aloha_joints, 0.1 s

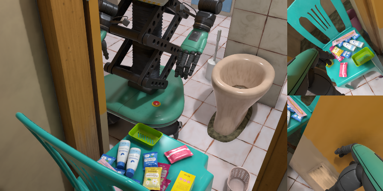R joints 6 10 -50 120 -30 -81 49, 364 16 611, 0 0 -100, 100 0 0, 96, tips 15 -12 123, 24 105 124, 6 106 125, -10 40 67, -21 39 62. L joints -56 34 45 143 49 -46 7, 303 380 692, 0 0 -100, -100 0 0, 96, tips 15 12 123, 20 -106 124, 4 -95 125, -13 -101 122, -28 -103 103. Torso joints 136. Camera 1144 752 1260, -66 -43 -61, -56 83 1
[-0.976, 0.589, 0.778, 2.491, 0.847, -0.799, 0.124, 1.00, 0.015, 0.012, 0.123, 0.020, -0.106, 0.124, 0.004, -0.095, 0.125, -0.013, -0.101, 0.122, -0.028, -0.103, 0.103, 0.097, 0.179, -0.878, 2.086, -0.516, -1.411, 0.858, 1.00, 0.015, -0.012, 0.123, 0.024, 0.105, 0.124, 0.006, 0.106, 0.125, -0.010, 0.040, 0.067, -0.021, 0.039, 0.062, 0.136]

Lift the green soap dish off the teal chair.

[-0.976, 0.589, 0.776, 2.490, 0.846, -0.798, 0.124, 0.75, 0.015, 0.012, 0.123, 0.016, -0.106, 0.124, 0.005, -0.044, 0.083, -0.010, -0.040, 0.080, -0.021, -0.043, 0.086, 0.097, 0.179, -0.878, 2.085, -0.516, -1.410, 0.858, 1.00, 0.015, -0.012, 0.123, 0.024, 0.105, 0.124, 0.005, 0.106, 0.125, -0.010, 0.040, 0.066, -0.021, 0.039, 0.060, 0.136]
